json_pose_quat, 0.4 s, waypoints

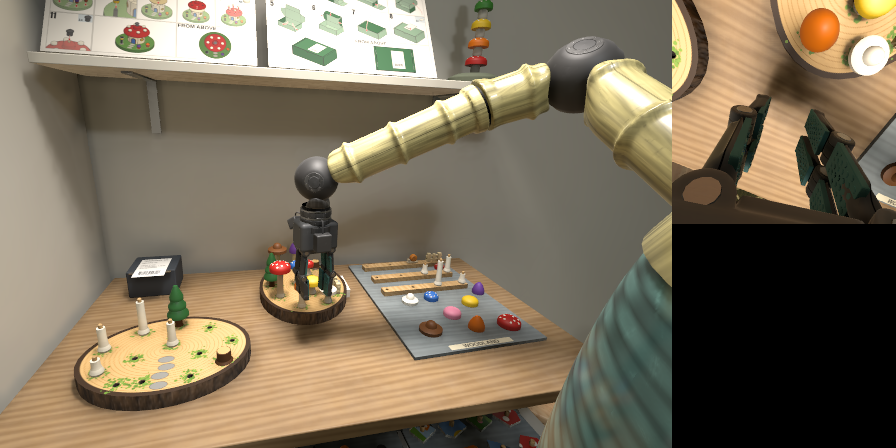R 731 -19 134, 0 1 -100, 0 -100 -1, 39. Base. Camera 99 239 480, 86 -42 -29, -42 -90 4
{"arm": {"position": [0.731, -0.019, 0.134], "rotation": [0.004, -1.000, 0.000, 0.001], "gripper": 0.039}, "base": [0.000, 0.000, 0.000]}

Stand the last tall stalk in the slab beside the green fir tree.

{"arm": {"position": [0.758, -0.164, 0.141], "rotation": [0.001, -1.000, 0.000, 0.001]}}
